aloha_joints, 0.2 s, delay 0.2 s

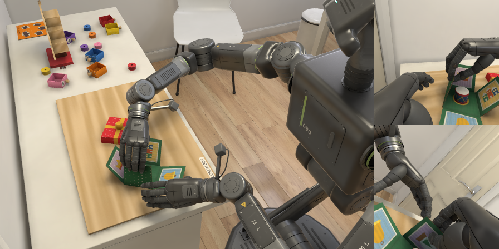R joints 62 59 -58 96 124 -43 -63, 535 -177 881, 25 43 -86, 27 83 49, 0, tips 16 40 124, 21 54 125, 4 52 124, -12 48 122, -28 50 109. L joints 66 23 -85 113 3 -57 115, 476 -115 849, 19 -70 -69, -97 -1 -26, 96, tips 15 20 118, 21 -115 119, 4 -115 120, -12 -116 117, -28 -113 96. Torso joints 215. Base. Camera 656 468 1664, -28 -67 -69, -93 37 1
[1.153, 0.401, -1.476, 1.978, 0.047, -0.992, 2.009, 1.00, 0.015, 0.020, 0.118, 0.021, -0.115, 0.119, 0.004, -0.115, 0.120, -0.012, -0.116, 0.117, -0.028, -0.113, 0.096, 1.082, 1.023, -1.017, 1.667, 2.160, -0.747, -1.107, 0.00, 0.016, 0.040, 0.124, 0.021, 0.054, 0.125, 0.004, 0.052, 0.124, -0.012, 0.048, 0.122, -0.028, 0.050, 0.109, 0.215, 0.000, 0.000, 0.000]

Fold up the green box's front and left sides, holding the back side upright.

[1.146, 0.370, -1.467, 1.905, 0.047, -0.945, 2.005, 1.00, 0.015, 0.021, 0.118, 0.021, -0.115, 0.119, 0.004, -0.115, 0.120, -0.012, -0.116, 0.117, -0.028, -0.113, 0.096, 1.083, 1.017, -1.021, 1.661, 2.157, -0.751, -1.106, 0.00, 0.014, 0.046, 0.122, 0.021, 0.048, 0.123, 0.004, 0.050, 0.123, -0.012, 0.046, 0.120, -0.027, 0.050, 0.109, 0.215, 0.000, 0.000, 0.000]
